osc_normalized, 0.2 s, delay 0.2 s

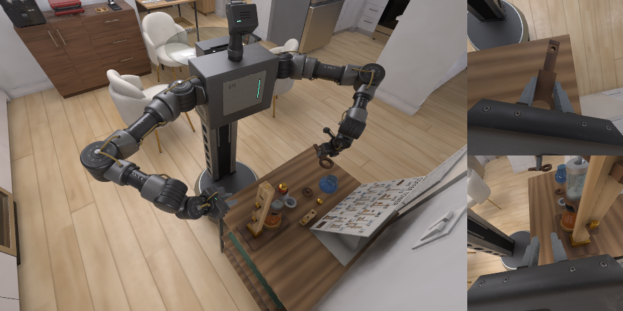R 458 -254 209, -8 80 -60, 100 9 -1, 24. L 426 337 96, -32 11 -94, 33 94 0, 33. Base. Camera 795 -466 953, -54 34 -77, 52 86 2

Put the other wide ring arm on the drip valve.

[0.000, 0.000, 0.000, 0.000, 0.000, 0.000, 0.57, -0.066, -0.048, 0.136, -0.004, -0.007, -0.230, 0.55, 0.000, 0.000, 0.000]
